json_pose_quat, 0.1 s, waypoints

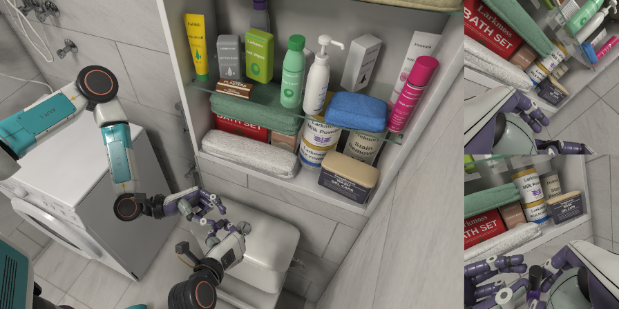R 507 30 1026, -1 82 -57, 100 1 0, 15, tips 14 31 122, 24 62 123, 6 60 122, -8 29 64, -17 31 56. L 501 50 1063, 58 -81 -12, -81 -58 3, 28, tips 15 -26 122, 23 -69 123, 6 -69 123, -9 -31 78, -18 -32 69. Camera 465 -319 1755, 16 61 -78, 94 -32 -6
{"right": {"position": [0.507, 0.030, 1.026], "rotation": [0.329, -0.625, -0.630, -0.323], "gripper": 0.015, "thumb": [0.014, 0.031, 0.122], "index": [0.024, 0.062, 0.123], "middle": [0.006, 0.060, 0.122], "ring": [-0.008, 0.029, 0.064], "little": [-0.017, 0.031, 0.056]}, "left": {"position": [0.501, 0.050, 1.063], "rotation": [0.311, 0.669, -0.334, 0.586], "gripper": 0.028, "thumb": [0.015, -0.026, 0.122], "index": [0.023, -0.069, 0.123], "middle": [0.006, -0.069, 0.123], "ring": [-0.009, -0.031, 0.078], "little": [-0.018, -0.032, 0.069]}}

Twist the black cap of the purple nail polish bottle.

{"right": {"position": [0.507, 0.030, 1.027], "rotation": [0.329, -0.626, -0.629, -0.323], "gripper": 0.001, "thumb": [0.020, 0.058, 0.110], "index": [0.021, 0.043, 0.117], "middle": [0.006, 0.056, 0.121], "ring": [-0.008, 0.028, 0.064], "little": [-0.016, 0.031, 0.058]}, "left": {"position": [0.500, 0.048, 1.065], "rotation": [0.288, 0.682, -0.372, 0.560], "gripper": 0.019, "thumb": [0.015, -0.031, 0.121], "index": [0.023, -0.068, 0.123], "middle": [0.006, -0.067, 0.123], "ring": [-0.009, -0.031, 0.077], "little": [-0.018, -0.032, 0.071]}}
